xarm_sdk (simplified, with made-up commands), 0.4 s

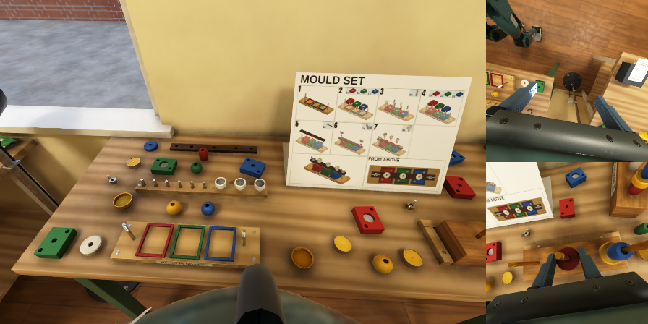R 367 -560 124, 55 3 -84, 7 -100 0, 43. L 180 565 310, 0 0 -100, 0 100 0, 110. Base. Camera 111 4 502, 71 4 -70, 5 -100 0
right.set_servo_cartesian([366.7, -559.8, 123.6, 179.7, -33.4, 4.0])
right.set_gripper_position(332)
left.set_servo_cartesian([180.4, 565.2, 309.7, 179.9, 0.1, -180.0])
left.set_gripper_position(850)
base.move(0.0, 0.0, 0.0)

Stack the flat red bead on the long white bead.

right.set_servo_cartesian([366.6, -558.9, 118.4, 179.8, -33.3, 4.0])
right.set_gripper_position(283)
left.set_servo_cartesian([180.3, 565.1, 309.5, 179.9, 0.1, -180.0])
base.move(-0.1, -0.1, 0.0)
